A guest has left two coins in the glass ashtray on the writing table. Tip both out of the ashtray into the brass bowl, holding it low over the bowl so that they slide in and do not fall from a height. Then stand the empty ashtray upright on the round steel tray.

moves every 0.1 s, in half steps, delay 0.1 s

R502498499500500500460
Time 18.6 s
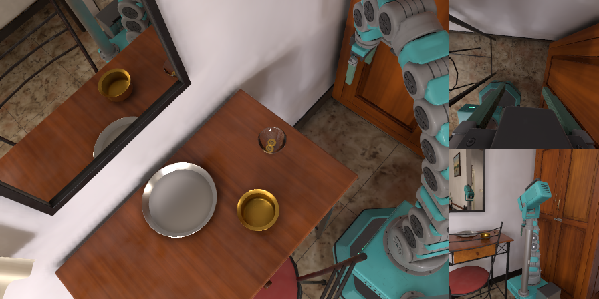C566 R562745408500600500571500570080e576665350

R496496493503498501460
R487490482505494504460
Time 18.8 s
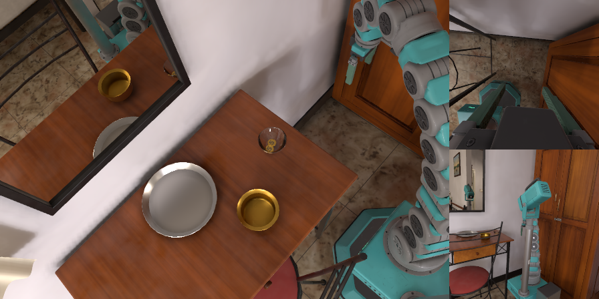C566 R562744408500600500571500570080e576665350

R473480462511488507500
R459470443516482511460
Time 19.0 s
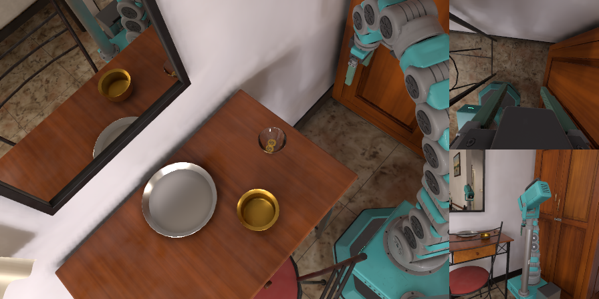C566 R560743406498600503569499572067e576664347

R445462430521478513468
R441462423521476513500
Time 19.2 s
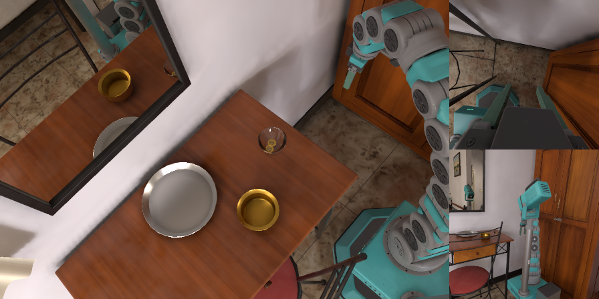C566 R555740399493599510563497577049e577661338

R438462422523476512500
R438462422522474515500
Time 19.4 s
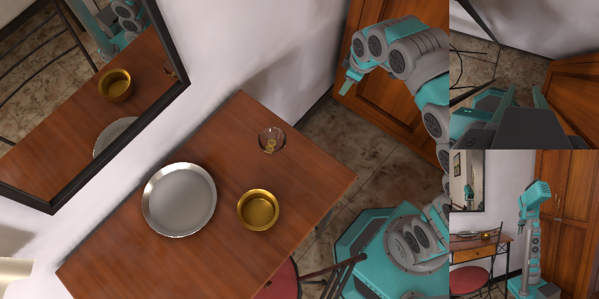C566 R549736390488598518556492582032e578658325

R440460421522474515500
R441456423522476515500
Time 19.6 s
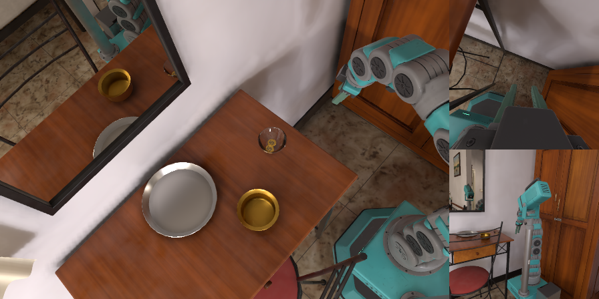C566 R542732382481595525549487586031e580657312

R444458419520476514500e551498421
R445454421520476514500e560500432
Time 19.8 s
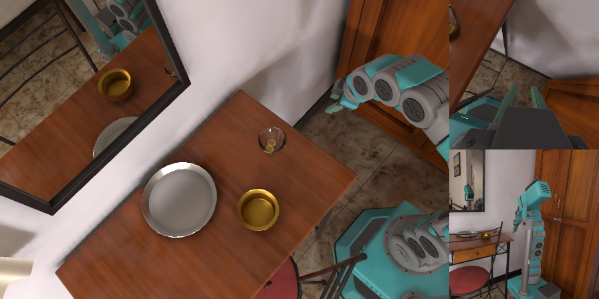C566 R535728373474591531542482589031e583657301

R444454419520474514500e549502434
R444456419520474514500
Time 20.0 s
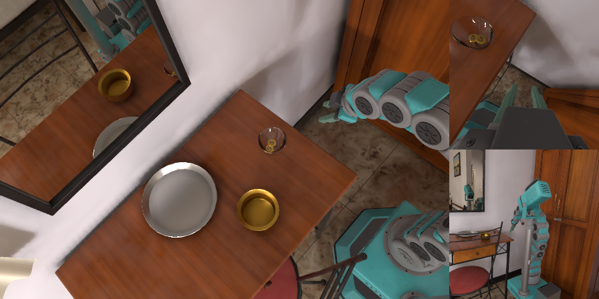C566 R529722364466587536534476591031e589657293

R440460421518472515500
R437464421517472518500
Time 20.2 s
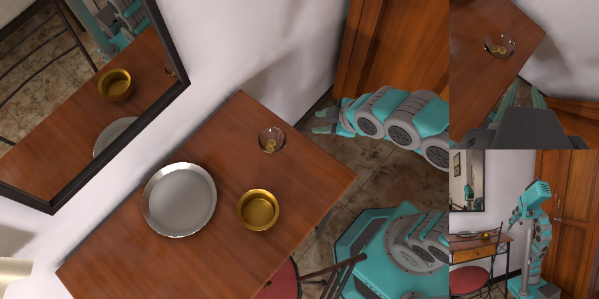C566 R523718355458582539527471592031e593657286

R433474426515472517500
R433484433512472516500
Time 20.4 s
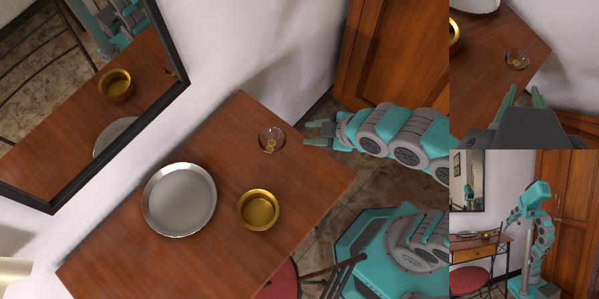C566 R516714346449576539519466592031e597658280

R442492448511476515500
R459498466506482510500
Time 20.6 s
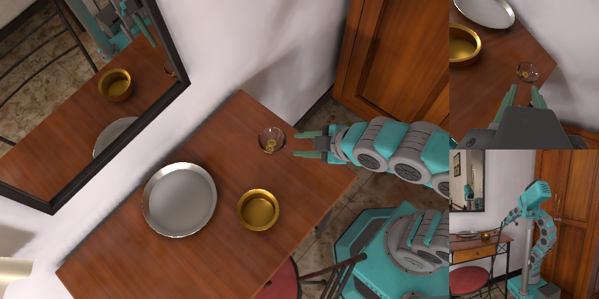C566 R508713339441572537512462592031e599660278

R477500484503490505500
hold
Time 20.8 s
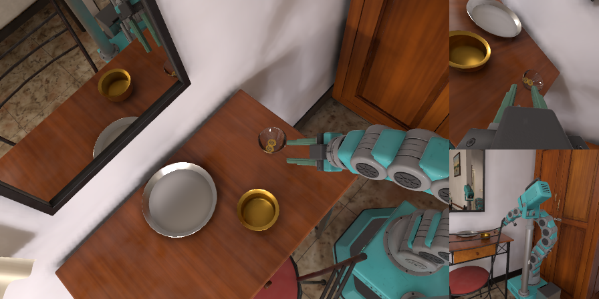C566 R505713336437569535508461592031e600660278

hold
hold
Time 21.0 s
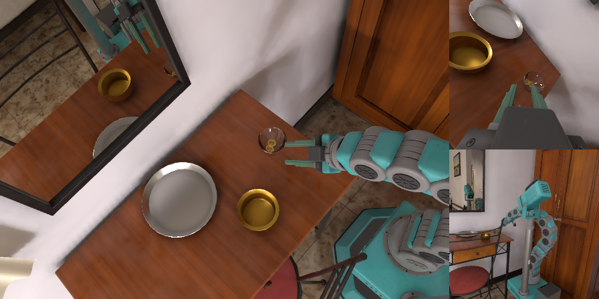C566 R504713336437569535507460591031e600661279

R501500502
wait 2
R502500503
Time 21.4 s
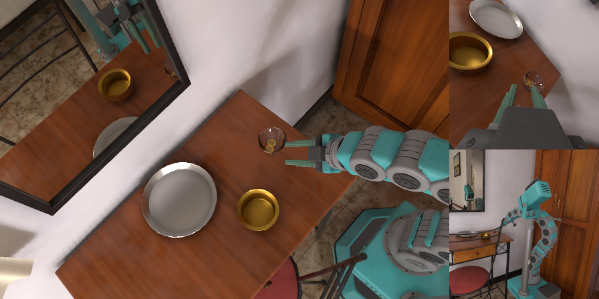C566 R504713336437569535507460592031e600661279

hold
hold
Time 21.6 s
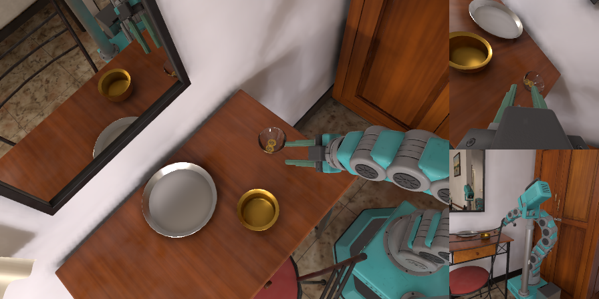C566 R504713336437569535507460592031e600661279

R499500503
R492508507
R485516511
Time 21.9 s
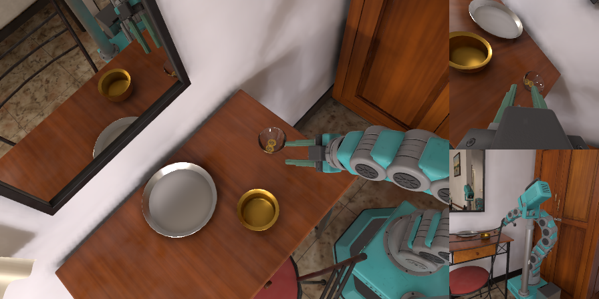C566 R504713336437569535507460592031e600661279

R472530519498500501500
R462540527499500503500
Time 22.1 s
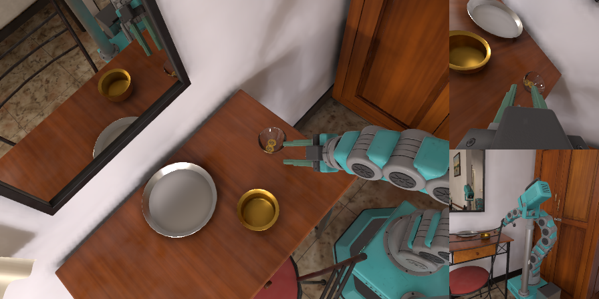C566 R503715337437569535507461592031e598661280

R462542527
R468536521500500500469
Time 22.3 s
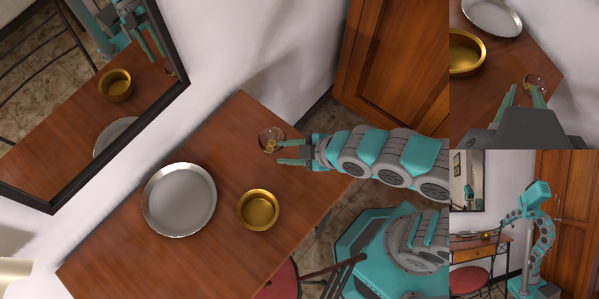C566 R498719339436569534507461592031e594661284

R474524515
R485516511501500502500
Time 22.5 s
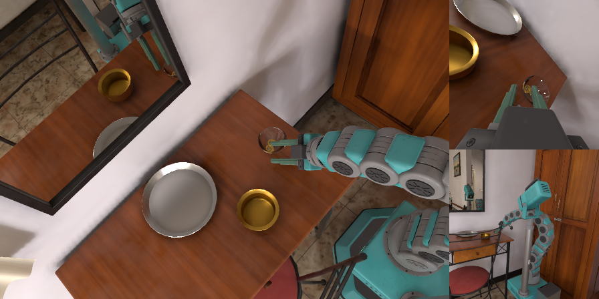C566 R495723341436569534507461592031e590662286

R494506506
hold
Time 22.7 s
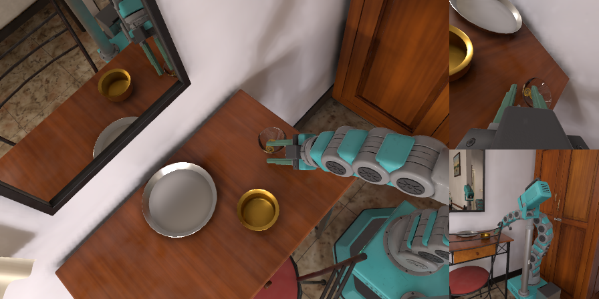C566 R493726343436569534507461592028e588662288

hold
hold
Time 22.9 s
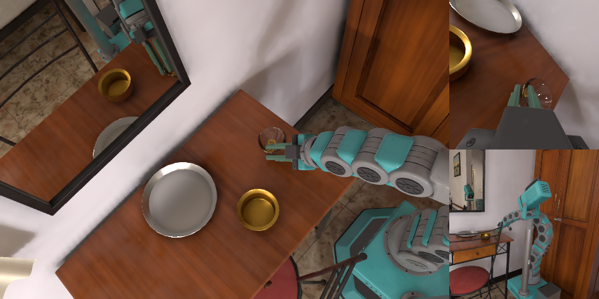C566 R492726343436569534507461592011e588662288

hold
hold
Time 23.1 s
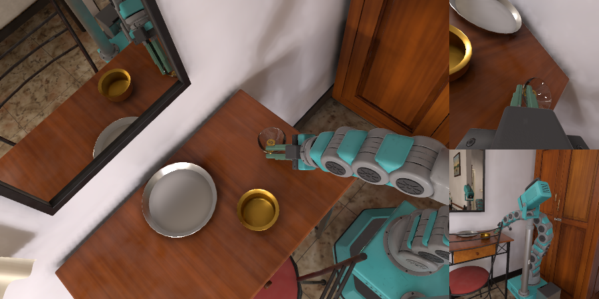C566 R492726343436569534507461592008e588662288

hold
R500490500
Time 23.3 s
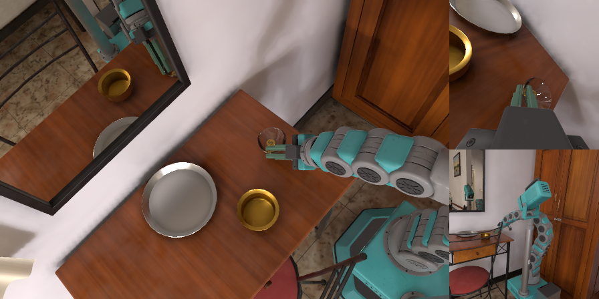C566 R492726343436569534507461592008e588662288

R500476496499500498500
R498456480495500499500
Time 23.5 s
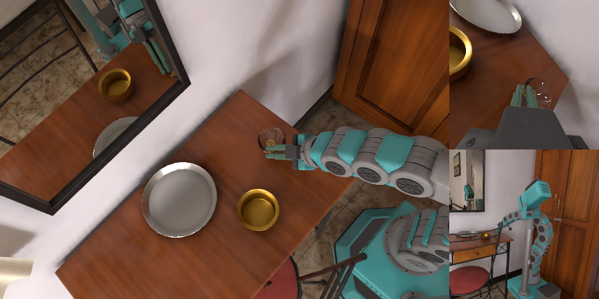C566 R492725343436569534507461592007e588662288

R497442463487498498500
R492442442478498499500
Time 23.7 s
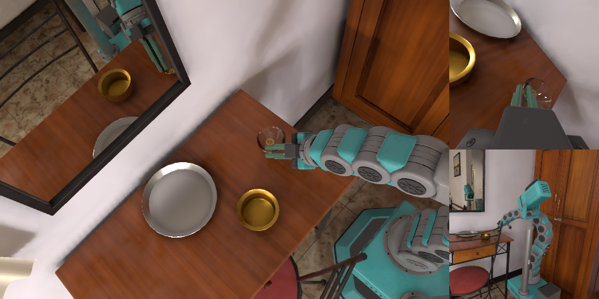C566 R492721341437570533507462592007e588661286

R488446424468498498500
R485458411463496496500
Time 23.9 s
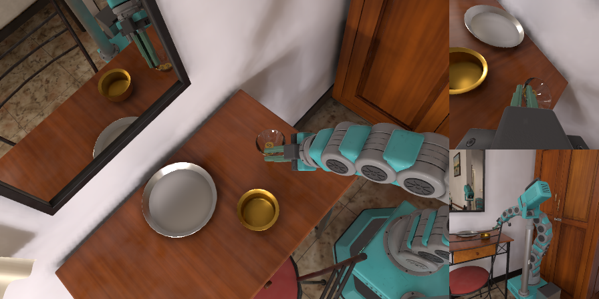C566 R491714334437572528507469595007e588658285

R484464405462496494500e485482506
R483472403460496495500e482486506
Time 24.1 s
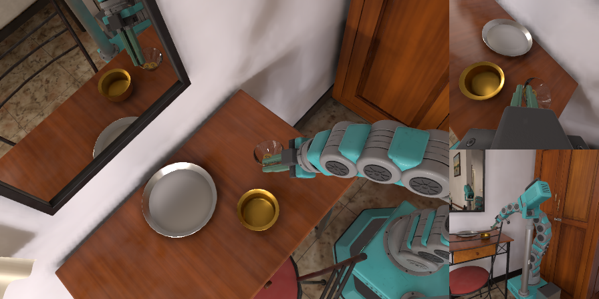C566 R490709325438577518506482598007e588656285

R485480402460496495500
R485484402460496495500
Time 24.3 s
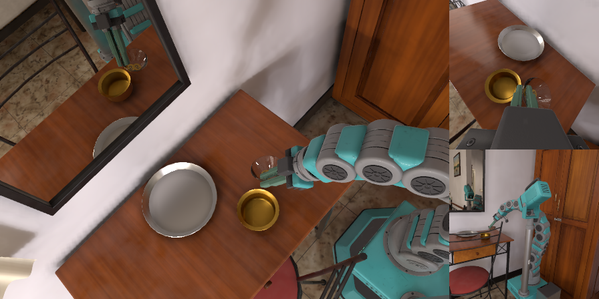C566 R488707317440579510505492600007e586654284

R483490403460496495500
R485500411466496497500
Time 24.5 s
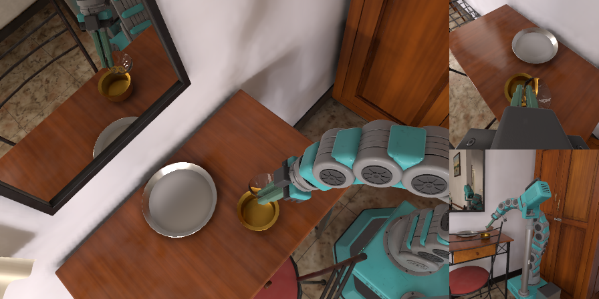C566 R486704304441581495504509600007e584653285

R488504424475498496500
R493504444485498497500
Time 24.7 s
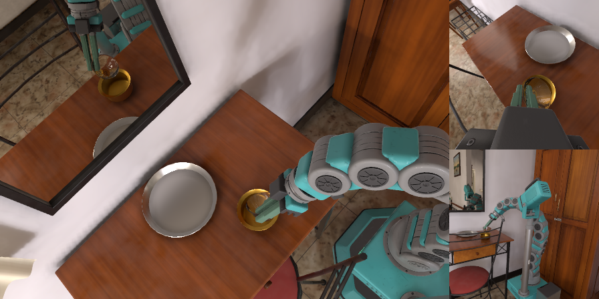C566 R484704294443580484503521598007e583653286

R496504465
R500502484
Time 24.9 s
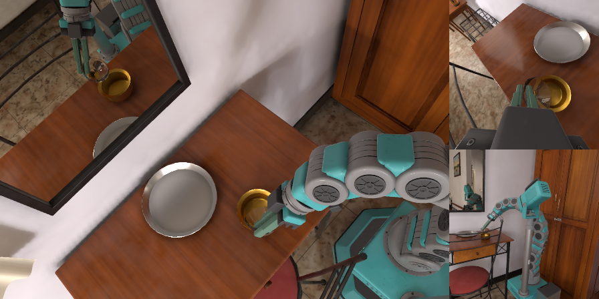C566 R483705287444580479503527596007e582654285

hold
hold
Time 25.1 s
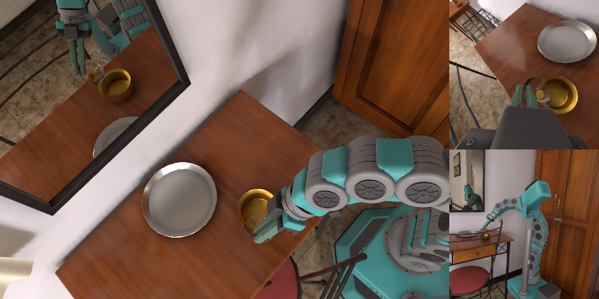C566 R483705285444580478502528596007e582654284

R500498504493500500500
R499498505488500500500
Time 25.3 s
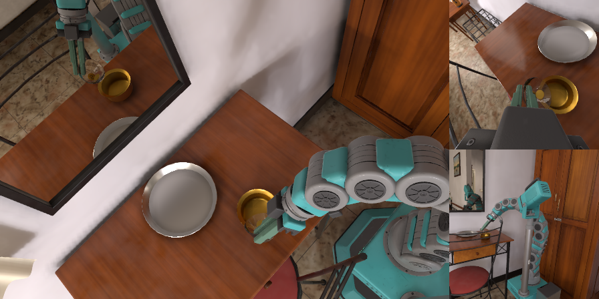C566 R483705285444580478502528596007e582654284

R498496508480500498500
R499496510473500497500
